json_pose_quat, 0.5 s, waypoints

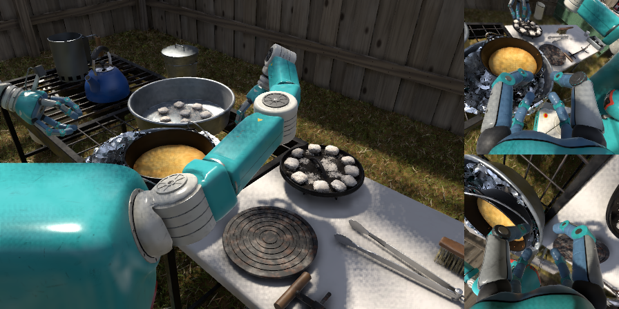R 580 -407 196, -20 41 -89, -84 -54 -7, 50, tips 0 -32 123, 32 0 123, 0 31 123, -32 0 123. L 429 34 299, -2 -90 -43, -43 -38 82, 39, tips 0 27 123, 26 0 123, 0 -26 123, -26 0 123. Camera -383 -357 754, 83 0 -56, 0 -100 0
{"right": {"position": [0.580, -0.407, 0.196], "rotation": [0.141, -0.857, 0.458, 0.189], "gripper": 0.050, "thumb": [0.000, -0.032, 0.123], "index": [0.032, 0.000, 0.123], "middle": [0.000, 0.031, 0.123], "ring": [-0.032, 0.000, 0.123]}, "left": {"position": [0.429, 0.034, 0.299], "rotation": [0.522, 0.824, -0.190, 0.109], "gripper": 0.039, "thumb": [0.000, 0.027, 0.123], "index": [0.026, 0.000, 0.123], "middle": [0.000, -0.026, 0.123], "ring": [-0.026, 0.000, 0.123]}}

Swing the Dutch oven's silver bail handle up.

{"right": {"position": [0.585, -0.338, 0.175], "rotation": [0.099, -0.660, 0.680, 0.303], "thumb": [0.000, -0.033, 0.123], "middle": [0.000, 0.032, 0.123]}, "left": {"position": [0.430, 0.034, 0.298], "rotation": [0.519, 0.826, -0.192, 0.109], "gripper": 0.040, "thumb": [0.000, 0.026, 0.124], "index": [0.027, 0.000, 0.123], "middle": [0.000, -0.027, 0.123], "ring": [-0.027, 0.000, 0.123]}}
